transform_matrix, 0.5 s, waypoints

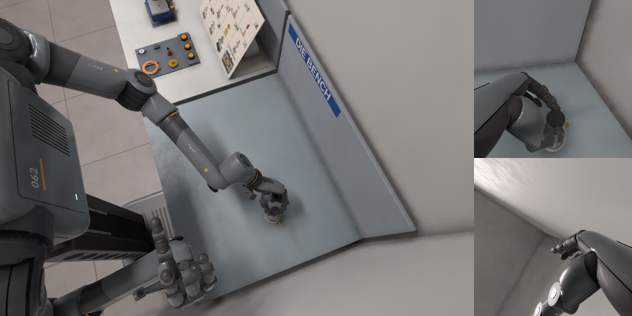R 301 -243 1372, 10 70 70, 26 -70 67, 96, tips 17 -13 122, 29 106 123, 6 107 125, -18 107 121. L 541 -196 880, -13 -61 -78, -99 1 16, 11, tips 15 -28 123, 25 -65 124, 6 -45 63, -14 -43 56. Camera 402 -292 1772, 9 32 -94, 94 -35 -3
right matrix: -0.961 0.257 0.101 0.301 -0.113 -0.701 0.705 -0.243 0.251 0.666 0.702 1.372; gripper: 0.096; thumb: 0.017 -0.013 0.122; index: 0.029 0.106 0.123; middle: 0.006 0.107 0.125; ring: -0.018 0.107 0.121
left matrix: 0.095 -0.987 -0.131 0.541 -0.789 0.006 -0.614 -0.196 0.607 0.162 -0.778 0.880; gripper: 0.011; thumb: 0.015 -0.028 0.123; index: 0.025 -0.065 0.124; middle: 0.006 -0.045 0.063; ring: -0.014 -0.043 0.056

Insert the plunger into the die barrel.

right matrix: -0.961 0.258 0.102 0.303 -0.114 -0.701 0.704 -0.244 0.253 0.665 0.703 1.372
left matrix: 0.098 -0.986 -0.132 0.541 -0.794 0.003 -0.608 -0.196 0.601 0.165 -0.782 0.865; gripper: 0.000; thumb: 0.022 -0.059 0.110; index: 0.022 -0.033 0.109; ring: -0.013 -0.042 0.056
